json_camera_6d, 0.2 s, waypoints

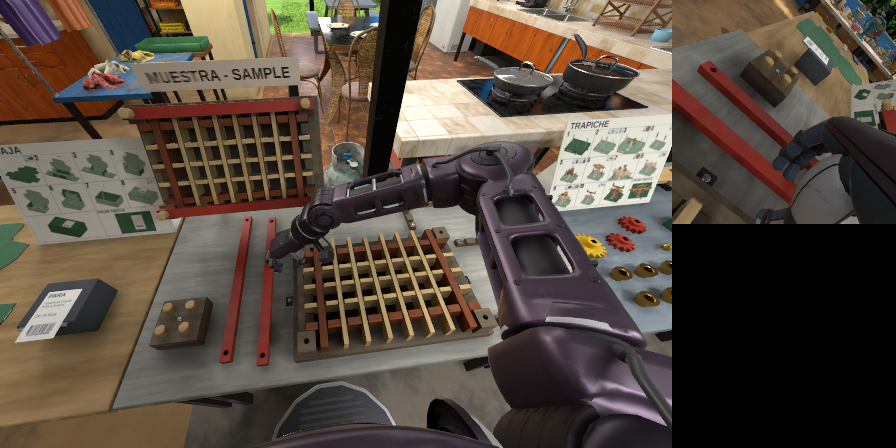R -111 99 561, 1 63 78, -99 8 -6, 34, tips 12 16 105, 20 62 105, 6 62 105, -9 34 56, -18 33 50. Base. Camera 601, 0 -64 -76
{"arm": {"position": [-0.111, 0.099, 0.561], "rotation": [0.103, 0.774, -0.625, -0.995, 0.085, -0.058], "gripper": 0.034, "thumb": [0.012, 0.016, 0.105], "index": [0.020, 0.062, 0.105], "middle": [0.006, 0.062, 0.105], "ring": [-0.009, 0.034, 0.056], "little": [-0.018, 0.033, 0.050]}, "base": [0.000, 0.000, 0.000]}

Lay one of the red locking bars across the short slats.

{"arm": {"position": [-0.160, 0.092, 0.574], "rotation": [0.103, 0.776, -0.622, -0.995, 0.082, -0.063], "gripper": 0.034, "thumb": [0.012, 0.016, 0.104], "index": [0.021, 0.063, 0.105], "middle": [0.006, 0.062, 0.105], "ring": [-0.009, 0.034, 0.055], "little": [-0.018, 0.033, 0.050]}, "base": [0.000, 0.000, 0.000]}
